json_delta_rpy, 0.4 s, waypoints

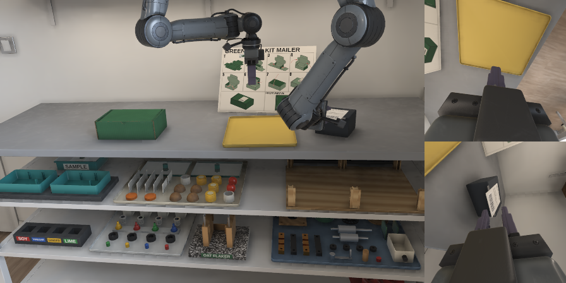R 253 -189 105, 96 -1 -27, 27 0 96, 30. L 265 90 198, 0 0 -100, -89 -45 0, 0. Base. Camera -1029 -557 534, 78 51 -36, 52 -85 -6

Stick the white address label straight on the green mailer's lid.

{"right": {"position": {"x": 30.3, "y": -1.1, "z": -24.8}, "rotation": {"roll": -0.1, "pitch": -5.9, "yaw": -0.2}, "grip": 0.26}, "left": {"position": {"x": 0.6, "y": 0.6, "z": -0.1}, "rotation": {"roll": -0.5, "pitch": -0.1, "yaw": -0.2}}, "base": {"forward": -0.1, "left": 0.3, "turn_left": 0.0}}
